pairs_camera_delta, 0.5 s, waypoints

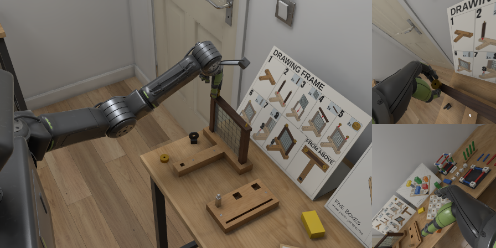R 174 286 726, 17 -35 92, 93 38 -3, 96, tips 15 -12 123, 21 106 124, 4 106 125, -13 107 122, -28 104 102. L 93 -106 1376, 2 74 67, -17 66 -73, 26, tips 15 -27 124, 24 -68 126, 6 -67 126, -9 -40 65, -21 -39 59. Base. Camera 1052, -1 -74 -68

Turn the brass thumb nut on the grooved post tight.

R: position x=+0 y=+0 z=+0 rotation rx=+0.0 ry=+0.0 rz=-0.1 | L: position x=+0 y=+0 z=-1 rotation rx=+0.1 ry=+2.0 rz=+2.4 grip=-18 thumb thumb_x=+2 thumb_y=-18 thumb_z=-6 index index_x=-1 index_y=+8 index_z=-3 middle middle_x=+0 middle_y=+9 middle_z=-4 ring ring_x=+0 ring_y=+0 ring_z=-2 little little_x=+1 little_y=+0 little_z=-3 | base forward=+0 left=+0 turn_left=+0.0
